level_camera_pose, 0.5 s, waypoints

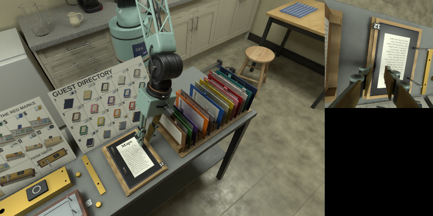R -101 695 452, -29 94 -19, -78 -35 -53, 30. Base. Camera 1618, -3 74 67, 100 4 0
R475674363471594481422465447030 B500500500

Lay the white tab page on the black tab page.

R494640372497600498418496444010
